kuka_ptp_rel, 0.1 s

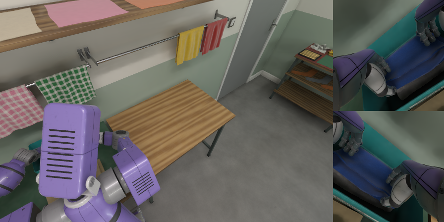R joints 83 9 -66 84 28 -84 57, 568 50 82, -8 0 -100, 99 8 -8, 41, tips 15 19 124, 21 75 126, 4 75 125, -12 75 122. L joints 88 49 -74 99 47 -66 51, 569 197 82, -9 0 -100, -100 4 9, 41, tips 14 -19 124, 21 -75 125, 4 -75 125, -13 -75 122. Torso joints 436. Base. Camera -205 -136 1052, 53 -39 -75, -58 -82 2

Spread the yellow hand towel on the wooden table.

R: PTP_REL {A1 0.71, A2 0.01, A3 0.49, A4 0.63, A5 0.54, A6 -1.11, A7 -0.13}
R: GRIP(41.0)
L: PTP_REL {A1 1.64, A2 0.42, A3 -0.77, A4 0.63, A5 1.08, A6 -0.52, A7 0.24}
L: GRIP(40.8)
